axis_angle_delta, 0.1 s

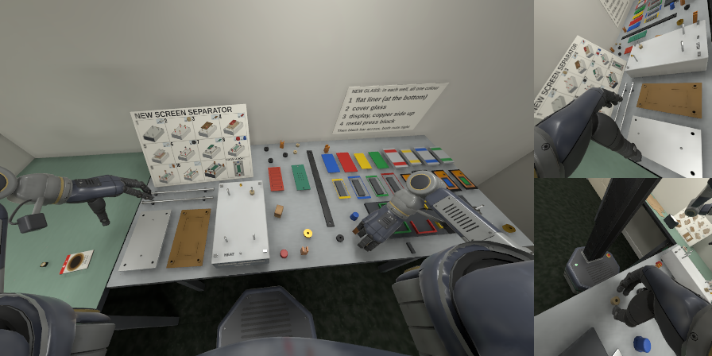R 273 -362 32, 0 0 -100, -49 87 0, 29, tips 15 24 124, 24 68 126, 6 69 125, -10 40 66, -21 39 60. L 391 359 173, 0 0 -100, -64 77 0, 96, tips 15 12 123, 21 -106 124, 4 -106 125, -13 -107 122, -28 -104 102. Base. Head -6 52. Camera 107 -8 622, 62 -6 -78, -10 -99 0

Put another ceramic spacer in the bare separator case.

right position: 0.0 0.0 -1.2; rotation: -0.07 -0.44 0.90 0.1; gripper: 2.1; thumb: 0.0 0.3 0.1; index: 0.0 -0.7 0.0; middle: 0.0 -0.5 0.0; ring: 0.0 0.0 0.0; little: 0.0 0.0 0.0
left position: 0.0 0.0 0.0
base: 0.0 0.0 0.0
